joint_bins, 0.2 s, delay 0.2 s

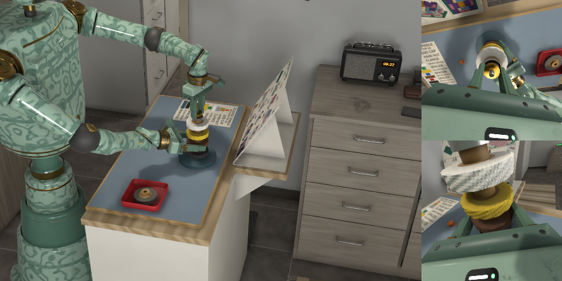R joints 59 0 -104 65 -24 -46 -57, 549 138 83, 80 55 -25, 57 -82 2, 77. L joints 75 20 -66 72 113 -127 -109, 546 135 208, -1 1 -100, -35 -94 0, 31. Torso joints 435. Base. Camera 1062 -1537 1245, -22 80 -55, 96 28 1

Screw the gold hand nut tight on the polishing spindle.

128 128 128 128 128 128 128 156 128 128 128 128 128 128 129 119 128 128 128 128
